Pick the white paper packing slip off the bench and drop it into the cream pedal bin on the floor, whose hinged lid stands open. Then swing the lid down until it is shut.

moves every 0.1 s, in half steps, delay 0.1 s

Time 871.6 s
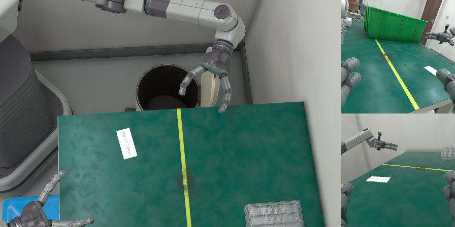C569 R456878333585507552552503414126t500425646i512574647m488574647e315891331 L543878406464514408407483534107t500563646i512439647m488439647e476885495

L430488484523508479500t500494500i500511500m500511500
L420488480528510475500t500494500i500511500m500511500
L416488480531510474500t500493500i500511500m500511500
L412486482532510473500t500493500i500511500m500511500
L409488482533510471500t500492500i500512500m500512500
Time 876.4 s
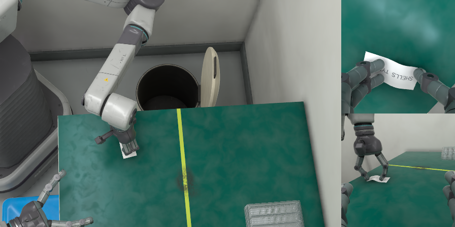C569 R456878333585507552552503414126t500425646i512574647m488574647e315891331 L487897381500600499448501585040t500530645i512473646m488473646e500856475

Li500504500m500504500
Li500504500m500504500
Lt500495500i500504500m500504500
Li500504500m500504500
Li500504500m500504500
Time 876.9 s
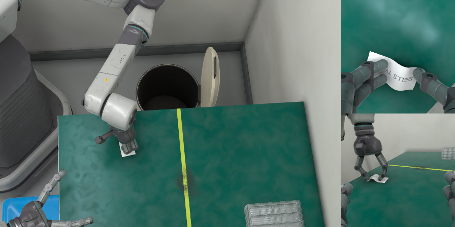C569 R456878333585507552552503414126t500425646i512574647m488574647e315891331 L487897381500600500448500585034t500529646i512479646m488478646e500856475

Lt500494500i500504500m500505500
Li500504500
Li500504500m500505500
Lt500494499i500504500m500505500
Lt500493499i500504500m500505500
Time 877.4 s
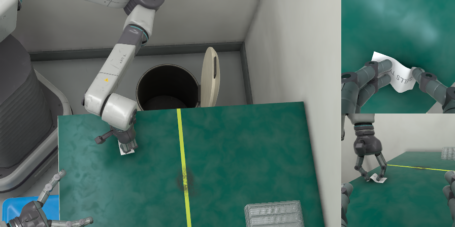C569 R456878333585507552552503414126t500425646i512574647m488574647e315891331 L487897381500600500448500585028t500529646i512484646m488483647e500856475

Li500504500m500505500
Li500504500m500505500
Lt500494500i500505500m500505500
Li500505500m500505500
Lt500494500i500505500m500505500
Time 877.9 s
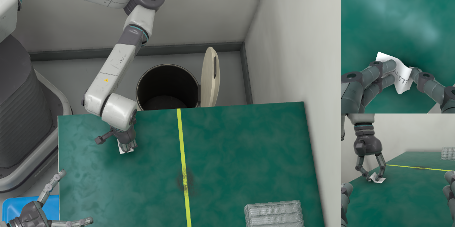C569 R456878333585507552552503414126t500425646i512574647m488574647e315891331 L487897381500600500448500585018t500525646i512490646m488489647e500856475

Lt500494500i500505500m500505500
Lt500494499i500505500m500505500
Lt500493499i500505500m500506500
Li500505500m500506500
Lt500494500
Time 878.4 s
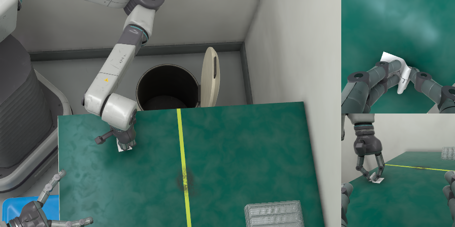C569 R456878333585507552552503414126t500425646i512574647m488574647e315891331 L487897381500600500448500585006t500520646i512497647m488496647e500856475

Lt500495500m500500499
Lt500495500m500499500
Lt500494500
Lt500494500
Lt500493499
Lt500492496i500505497m500507497
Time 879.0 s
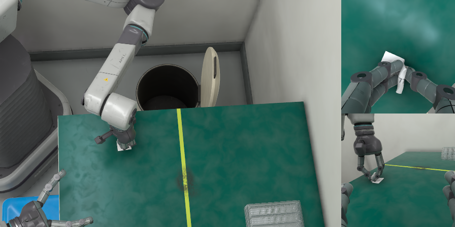C569 R456878333585507552552503414126t500425646i512574647m488574647e315891331 L487897381500600499448501585001t500515646i512499647m488496647e500856475

Lt500480490i500515492m500516492
Lt500470482i500523486m500525486
L498506503t500468480i500525484m500526484
L497502505i500524485m500524485
L498490503t500470481
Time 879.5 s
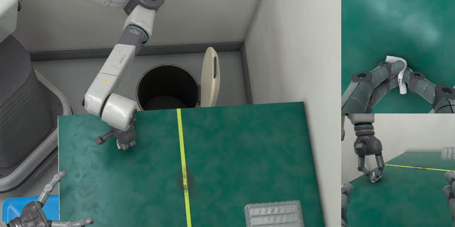C569 R456878333585507552552503414126t500425646i512574647m488574647e315891331 L487897380501600499448501585000t500511645i512501645m488500645e500856475

L501476503m500522486
L509458501e511470498
L517448504498498499500e515454502
L524456503489488495500e511466519
L530470505480476494500e505486537
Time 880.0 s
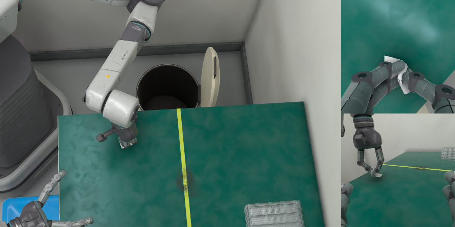C569 R456878333585507552552503414126t500425646i512574647m488574647e315890331 L489890381501600499448501585000t500511644i512501645m488501645e502851475

L542476505474468493500
L556470505470464491500t500471482
L560470507469464490500
L560472507469464490500e489506547
L559472504470466491500e488510542
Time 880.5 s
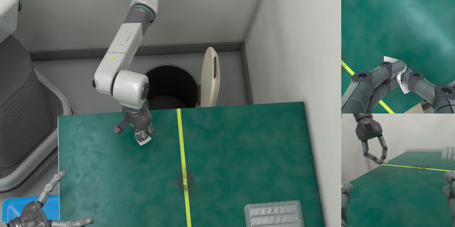C569 R456878333585507552552503414126t500425646i512574647m488574647e315891331 L501883381511597478427523565000t500510644i512502645m488501645e502848488

L559472504470466491500
L552476504472468492500
L543480504478474493500
L531484503484480495500
L522486502489486495500
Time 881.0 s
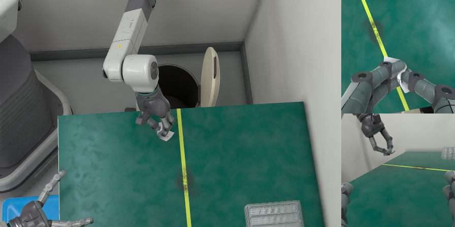C569 R456878333585507552552503414126t500425646i512574647m488574647e315891331 L516877381527588460415541534000t500510644i512502645m488501645e499849498

hold
L502496501497498498500
hold
hold
hold
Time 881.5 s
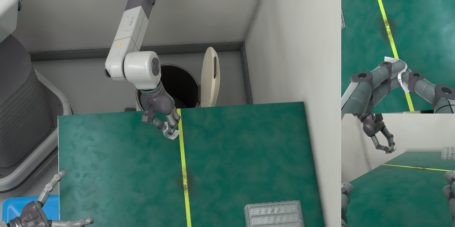C569 R456878333585507552552503414126t500425646i512574647m488574647e315891331 L519875381531585457414545526000t500510644i512501645m488501645e499849500

hold
Le496522488
Le488550478
Le481568471
L497498501e474572467
Le470572462
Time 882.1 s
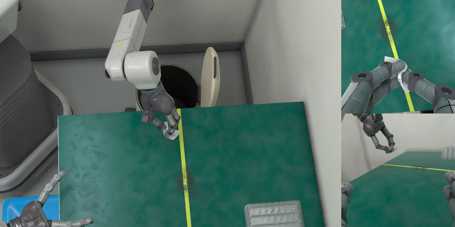C569 R456878333585507552552503414126t500425646i512574647m488574647e315891331 L519875381531585457414545526000t500510644i512501645m488501645e497857497

Le466572457
Le462574452
L500498500e458572447
Le454568442
Le450562437
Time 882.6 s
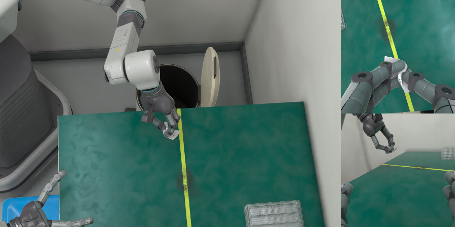C569 R456878333585507552552503414126t500425646i512574647m488574647e315891331 L519875381531585457414545526000t500510644i512501645m488501645e487876487

Le448554436
Le446550432
Le442544430
L499498502e450534437
Le469518459
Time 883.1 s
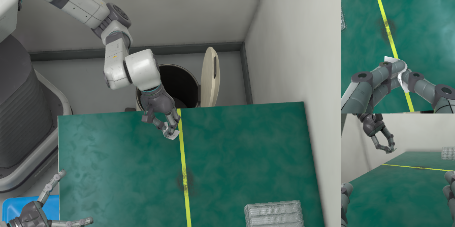C569 R456878333585507552552503414126t500425646i512574647m488574647e315891331 L519875381531585457414545526000t500510644i512502645m488501645e473891471

hold
hold
hold
L499500513499492502500
L500502526496482502500
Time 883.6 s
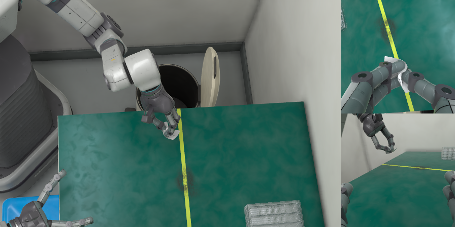C569 R456878333585507552552503414126t500425646i512574647m488574647e315891331 L519875381531585457415545526000t500510644i512502645m488501645e469893466

L499504542492474502500
L501508555491466504500
L501514569487456506500
L501520577486450508500
L501530584484446506500
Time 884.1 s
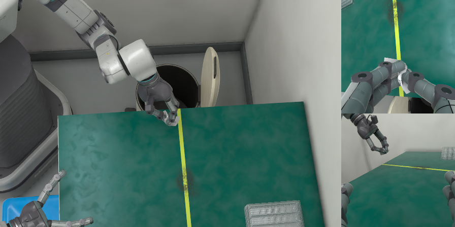C569 R456878333585507552552503414126t500425646i512574647m488574647e315891331 L520877393539583460410543500000t500510644i512501645m488502645e462898472

L503536585485446505500
L502546587486444508500
L502556587486446508500
L502566582490458505500
L503574578493470503500e418508554
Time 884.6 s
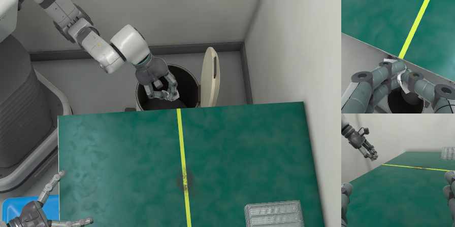C569 R456878333585507552552503414126t500425646i512574647m488574647e315891331 L521889415551581471419533452000t500510644i512501645m488502645e441905482

L502582572494478501500e419500557
L501588565494484501500e421496549
L501592558497486501500e427492541
L502598553497488501500e432490532
L502596549497488501500e441488526
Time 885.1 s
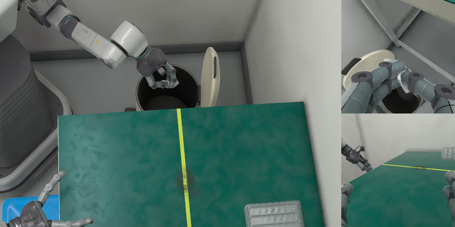C569 R456878333585507552552503414126t500425646i512574647m488574647e315891331 L522911433554581477429529435000t500510644i512501645m488502645e420905495

L499598549497488501500e447490521
L499596549497488501500
L500596548497490501500
L502598549497490501500
L501600550497488501500
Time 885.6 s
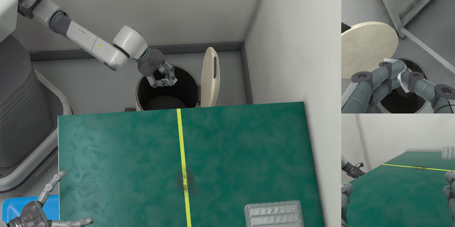C569 R456878333585507552552503414126t500425646i512574647m488574647e315891331 L522936445555581481436526428000t500510644i512501645m488502645e406903501

L500598548494486501500e480496494
L499596542494484501500e489500488
L501596536e499502487
L501596529e506506490
L500586522e511506490
